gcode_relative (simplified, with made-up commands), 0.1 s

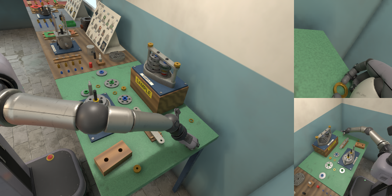R 659 -437 -2, 29 18 -94, 50 -87 -2, 11, tips 15 22 91, 15 55 92, 5 37 58, -9 34 52. Base. Camera 216 -650 636, 47 58 -67, 83 -55 10

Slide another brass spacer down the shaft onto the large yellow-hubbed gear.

G91 G1 X0.1 Y-0.1 Z3.9 A0.0 B0.0 C0.0 S0.0
M100 (index) -0.7 -0.9 -1.0
M100 (ring) 0.0 0.0 -1.6
